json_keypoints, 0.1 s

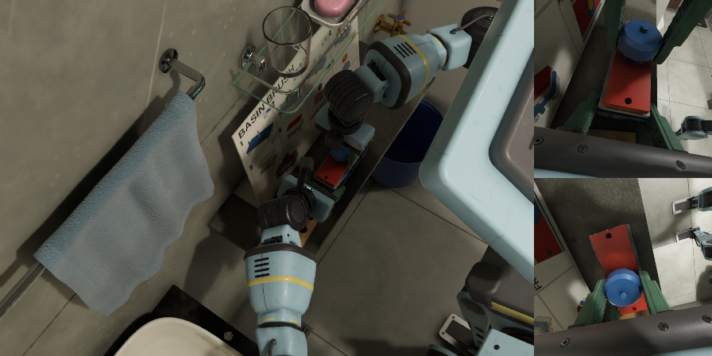R 524 -68 64, 0 0 -100, -100 7 0, 45. L 523 -10 13, -1 -77 -64, -100 0 1, 63. Base. Camera 276 448 1101, 30 -33 -90, -82 -58 -6
{"right": {"points": [524.2, -68.9, 184.5, 556.1, -70.6, 64.3, 491.3, -66.1, 64.6]}, "left": {"points": [524.1, 82.4, 89.8, 481.6, -9.3, 12.9, 565.1, -9.7, 12.4]}, "base": [0.0, 0.0, 0.000]}

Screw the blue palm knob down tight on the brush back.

{"right": {"points": [524.4, -68.9, 185.6, 554.5, -70.9, 65.4, 493.0, -65.8, 65.8]}, "left": {"points": [523.7, 82.5, 89.9, 486.2, -9.2, 12.8, 559.9, -9.4, 12.4]}}
